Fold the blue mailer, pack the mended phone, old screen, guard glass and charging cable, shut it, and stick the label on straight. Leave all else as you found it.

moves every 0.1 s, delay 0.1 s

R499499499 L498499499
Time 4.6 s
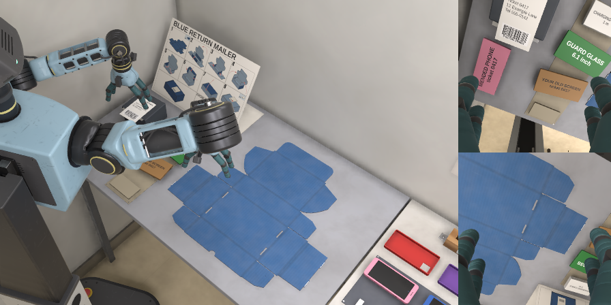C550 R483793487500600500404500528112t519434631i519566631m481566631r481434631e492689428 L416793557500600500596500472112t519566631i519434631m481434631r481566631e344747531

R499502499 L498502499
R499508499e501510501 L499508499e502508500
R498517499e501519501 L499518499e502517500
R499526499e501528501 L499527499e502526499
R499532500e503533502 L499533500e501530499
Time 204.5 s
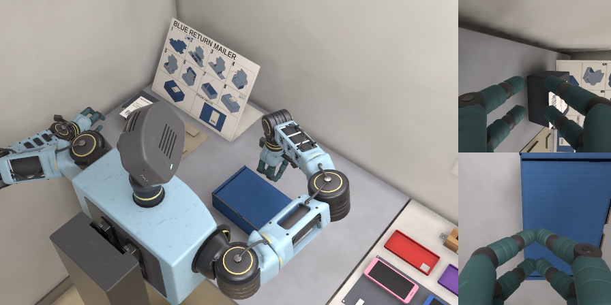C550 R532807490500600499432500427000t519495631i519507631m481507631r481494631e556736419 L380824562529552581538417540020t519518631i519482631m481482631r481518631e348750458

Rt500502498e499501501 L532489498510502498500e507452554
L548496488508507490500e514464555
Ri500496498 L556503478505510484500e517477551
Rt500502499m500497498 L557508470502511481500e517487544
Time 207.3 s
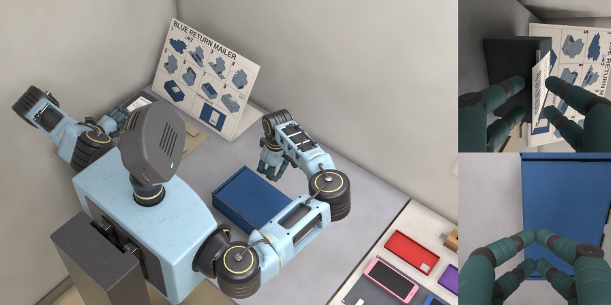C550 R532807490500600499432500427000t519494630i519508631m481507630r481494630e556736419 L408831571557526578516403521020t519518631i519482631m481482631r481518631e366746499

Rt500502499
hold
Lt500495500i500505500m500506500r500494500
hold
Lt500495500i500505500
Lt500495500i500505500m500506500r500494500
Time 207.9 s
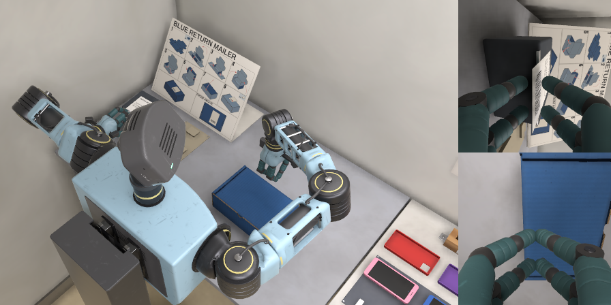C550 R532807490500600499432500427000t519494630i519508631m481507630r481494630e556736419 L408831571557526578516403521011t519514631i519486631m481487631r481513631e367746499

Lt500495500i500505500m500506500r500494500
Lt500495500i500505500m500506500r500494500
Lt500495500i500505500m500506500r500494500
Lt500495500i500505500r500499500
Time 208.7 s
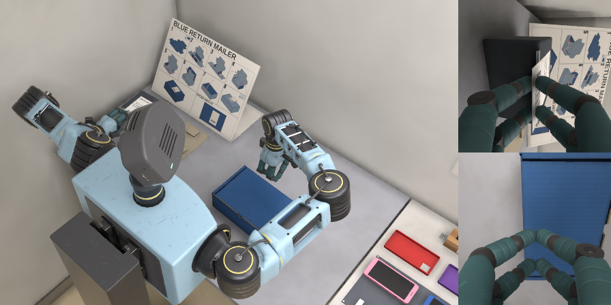C550 R532807490500600499432500427000t519494630i519508631m481507630r481494630e556736419 L408831571557526578516403521000t519507631i519494631m481495631r481507631e367746499

Li500510495
L500499498
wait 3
L500497498
L499495497
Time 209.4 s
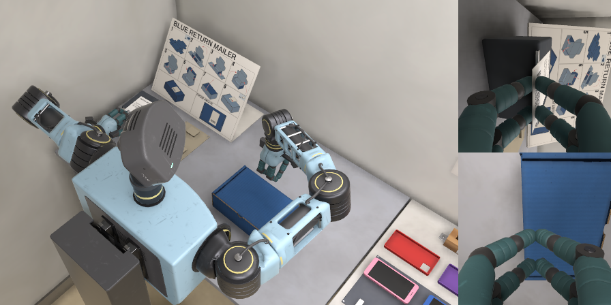C550 R532807490500600499432500427000t519494630i519508631m481507630r481494630e556736419 L408831571557526578515403521000t519507630i519495630m481495631r481507631e366746499

Rm500496499r500504499 L499489496
L497483494
L494475490499500501500
L492468486499500501500
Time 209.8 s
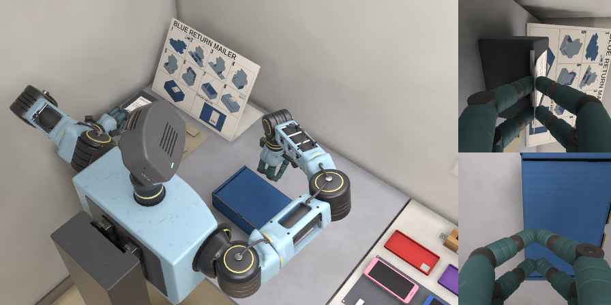C550 R532807490500600499432500427000t519494630i519508631m481507631r481494631e556736419 L407828571557526578516404521000t519507630i519495630m481495630r481507631e363743496

Rm500496498 L491463481498500502500
L494461476498501502500
L506466470498501502500
L521474465498502501500
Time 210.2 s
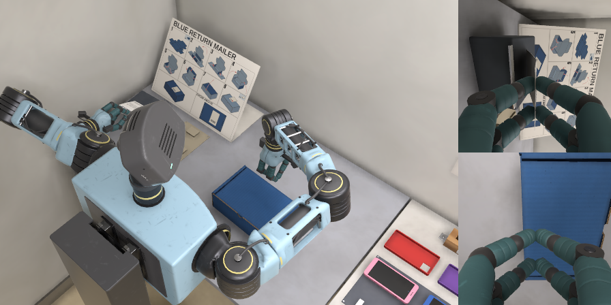C550 R532807490500600499432500427000t519494630i519508631m481507631r481494631e556736419 L405817565556530577518405524000t519507630i519495630m481495630r481507631e356734485

L537484461
L548491458499502500500
L555496456500503500500
L557497456
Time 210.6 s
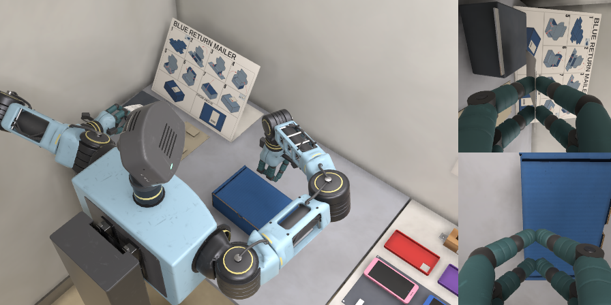C550 R532807490500600499432500427000t519494630i519508631m481507631r481494631e556736419 L416812553557531576519405525000t519507630i519495630m481495630r481507631e354731481

L558497456500503500500
Rr500503498 L558497456
L558498455499502500500
L558498455499502500500
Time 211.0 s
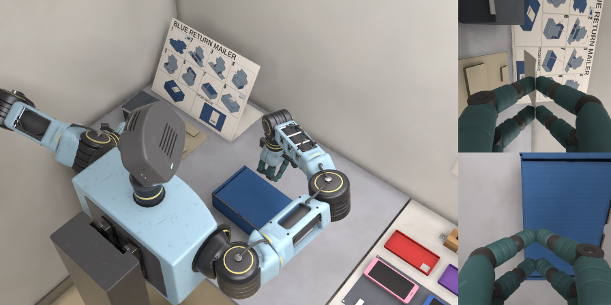C550 R532807490500600499432500427000t519494630i519508631m481507631r481494631e556736419 L435811539558531575520405524000t519507630i519495630m481495630r481507631e357735486

L557498455499502501500
L557498456499502501500
L557498456499502501500
L557497456500502500500
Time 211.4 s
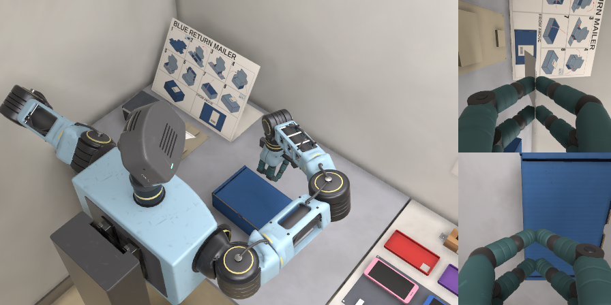C550 R532807490500600499432500427000t519494630i519508631m481507630r481494630e556736419 L453810525559533574521405525000t519507630i519495630m481495630r481507631e365744498

L558497455500502500500e555542540
L557498455500502500500e564543536
L557498455e571543530
L555499456500502501500t500494498i500508496r500486493e572542520
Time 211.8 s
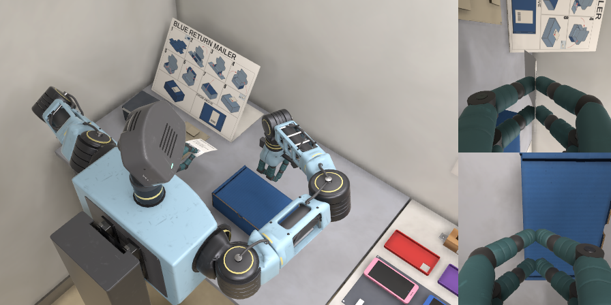C550 R532807490501600499432500427000t519494630i519508631m481507630r481494630e556736419 L472810512561533572521406525000t519507630i519495630m481495630r481507631e385759510

Rm500497499 L552500457499502500500e570540510
L549501458499502500500e567537502
L547501458499502500500e564534495
L546502459e562531489
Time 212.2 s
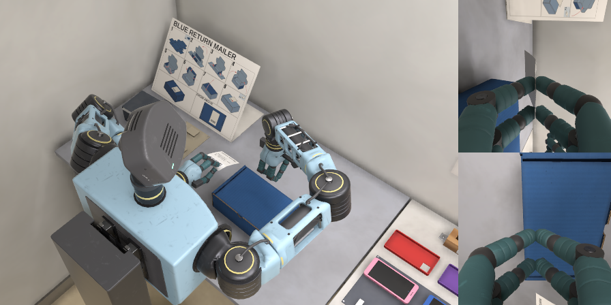C550 R532807490500600499432500427000t519494630i519508631m481507631r481494630e556736419 L489810498562533571522406525000t519507630i519495630m481495630r481507631e407771512

L545502459500502500500
L545502460500502500500
L543502461
L541502463499502500500
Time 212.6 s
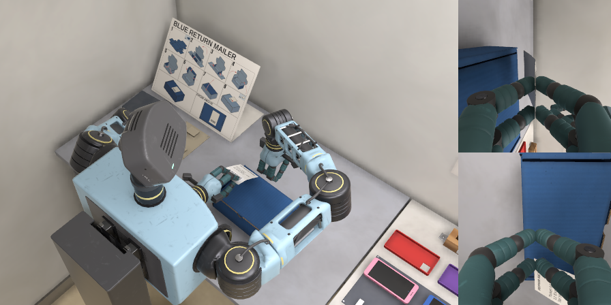C550 R532807490500600499432500427000t519494630i519508631m481507631r481494630e556736419 L503811486563534570523406525000t519507630i519495630m481495630r481507631e426780506

L532502470
L523501478
L513500487
L505500493500501500500
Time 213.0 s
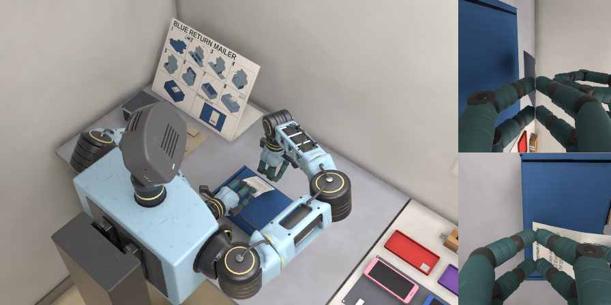C550 R532807490500600499432500427000t519494630i519508631m481507631r481494630e556736419 L514812477564534569523406525000t519507630i519495630m481495630r481507631e435784500

L501500497
hold
hold
hold
hold
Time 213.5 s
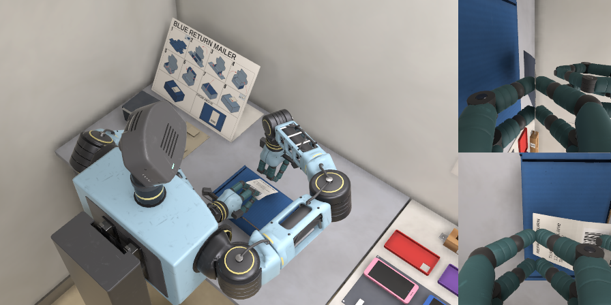C550 R532807490500600499432500427000t519494630i519508631m481507631r481494630e556736419 L515812476564534569523406525000t519507630i519495630m481495630r481507631e436784499

L499500500
Rt500501499
hold
L499500500
hold
Rt500502500
hold
R499500499 L499501499
R496505499500501500500 L499508499499500501500
R494511499t500502499 L498516498497500503500
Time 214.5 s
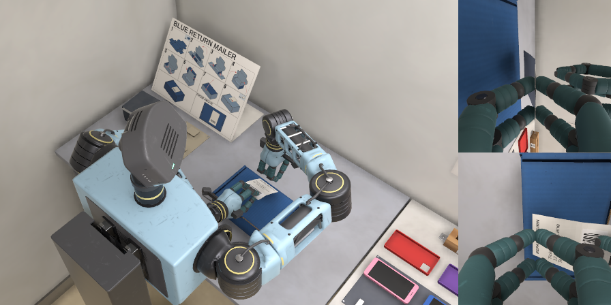C550 R532807490500600499432500427000t519494630i519507631m481507631r481494630e556737419 L515813476564534569524406525000t519507630i519495630m481495630r481507631e435784499

R492515499 L498519497493500507500
R491517500 L497519497489500511500
R491517500501500500500 L497517496486500513500
R491519499 L496516496485500514500
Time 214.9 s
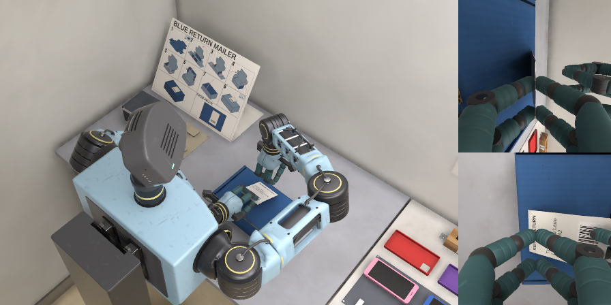C550 R529813490500600499431500427000t519494630i519507631m481507631r481494630e555739421 L514819475560547565532412534000t519507630i519495630m481495630r481507631e434786499

R492522498 L496514496486500513500
R493525496e497509502 L497511497488500511500
R495527495 L498507498492500507500
R496527495
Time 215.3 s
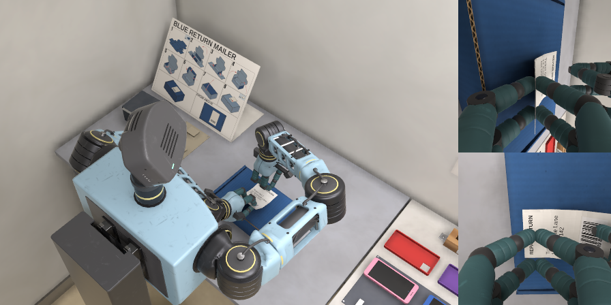C550 R527821490500600500431500427000t519494630i519507631m481507631r481494630e554742421 L513824474553563557543422546000t519507630i519495630m481495630r481507631e433786499

R497524496
R498519498
R499512499
R499506499 Li500507497m500511495r500485492
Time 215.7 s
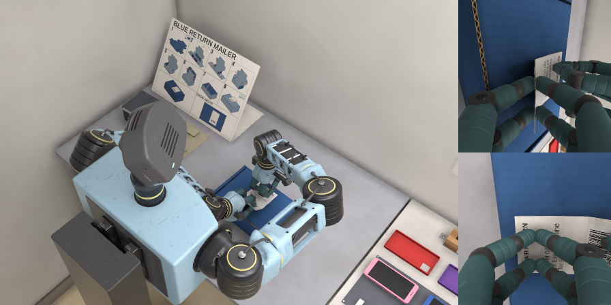C550 R527827489500600500431500427000t519494630i519507630m481507630r481494630e553746422 L513824474552564556544423547000t519507630i519495630m481495630r481507631e433785499

Rt500505498i500493497m500493497r500507497
Rt500511495i500484492m500485492r500515492
Rt500515493i500478488m500479488r500521488
hold
